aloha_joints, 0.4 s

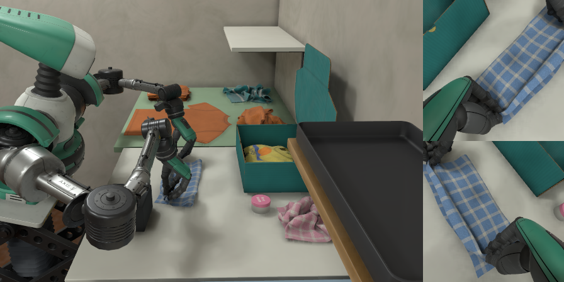R joints 89 38 -77 125 69 -85 64, 397 -4 828, -35 -1 -94, 86 39 -33, 0, tips 15 42 124, 22 52 126, 5 51 125, -12 47 122, -27 49 109. L joints 60 82 -46 131 84 -73 28, 408 235 826, -34 -1 -94, -88 37 31, 0, tips 15 -39 125, 21 -54 126, 4 -48 126, -12 -47 122, -28 -49 109. Torso joints 146. Base. Camera 502 -1009 1418, 2 92 -40, 100 -2 0
[1.055, 1.430, -0.810, 2.286, 1.463, -1.280, 0.487, 0.00, 0.015, -0.039, 0.125, 0.021, -0.054, 0.126, 0.004, -0.048, 0.126, -0.012, -0.047, 0.122, -0.028, -0.049, 0.109, 1.561, 0.658, -1.348, 2.183, 1.205, -1.487, 1.116, 0.00, 0.015, 0.042, 0.124, 0.022, 0.052, 0.126, 0.005, 0.051, 0.125, -0.012, 0.047, 0.122, -0.027, 0.049, 0.109, 0.146, 0.000, 0.000, 0.000]

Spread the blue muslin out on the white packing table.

[1.060, 1.414, -0.808, 2.269, 1.459, -1.292, 0.482, 0.00, 0.015, -0.036, 0.123, 0.021, -0.059, 0.125, 0.004, -0.061, 0.125, -0.012, -0.062, 0.123, -0.029, -0.067, 0.110, 1.562, 0.654, -1.348, 2.166, 1.204, -1.484, 1.102, 0.00, 0.016, 0.037, 0.123, 0.021, 0.061, 0.126, 0.004, 0.062, 0.125, -0.012, 0.062, 0.123, -0.028, 0.064, 0.110, 0.146, 0.000, 0.000, 0.000]
